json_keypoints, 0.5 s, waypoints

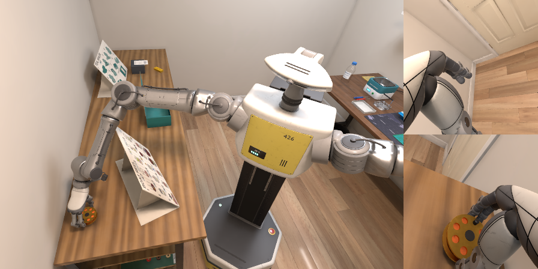R 570 -609 41, 0 0 -100, 95 30 0, 68, tips 12 9 134, 26 93 136, 7 93 135, -11 45 63. L 570 561 368, 5 13 -99, -93 37 0, 104, tips 9 10 133, 26 -113 135, 7 -112 135, -11 -43 72. Base. Camera 782 16 1022, -66 -31 -69, -48 88 6
{"right": {"points": [570.0, -609.4, 161.3, 527.7, -622.7, 41.4, 611.8, -596.1, 41.2], "thumb": [11.7, 8.7, 133.9], "index": [25.8, 93.4, 135.6], "middle": [6.9, 92.8, 135.4], "ring": [-10.9, 44.7, 62.9]}, "left": {"points": [564.3, 545.5, 487.4, 512.6, 583.6, 368.6, 627.7, 538.2, 368.4], "thumb": [8.7, 10.3, 132.8], "index": [25.9, -112.5, 134.8], "middle": [6.7, -112.4, 135.2], "ring": [-10.9, -43.1, 71.5]}, "base": [0.0, 0.0, 0.000]}

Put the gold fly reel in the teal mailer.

{"right": {"points": [569.6, -609.5, 266.5, 534.1, -620.4, 146.6, 604.2, -598.2, 146.4], "thumb": [12.8, 32.9, 131.6], "index": [24.6, 81.0, 135.3], "middle": [6.7, 81.4, 134.2], "ring": [-10.9, 45.4, 60.8]}, "left": {"points": [564.1, 545.8, 487.4, 512.4, 583.8, 368.5, 627.5, 538.4, 368.4], "thumb": [8.4, 9.9, 132.6], "index": [25.8, -112.5, 134.5], "middle": [6.7, -112.5, 135.2], "ring": [-11.2, -43.2, 71.4]}}
